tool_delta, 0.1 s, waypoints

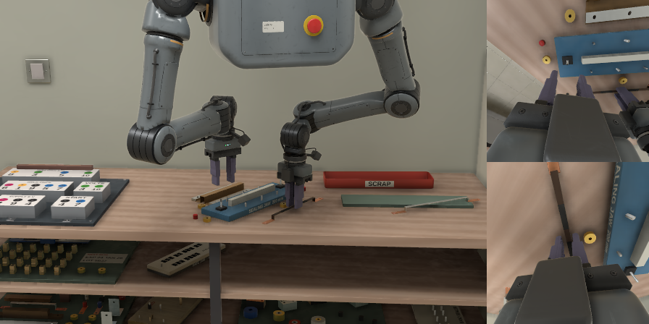R 146 688 2024, 0 100 1, -77 0 64, 20. L -63 597 1973, -1 100 0, 83 0 56, 40. Base. Camera 713, 0 27 96, 100 1 0

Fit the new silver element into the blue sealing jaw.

R500500499500500500500 L500501500 B500500500
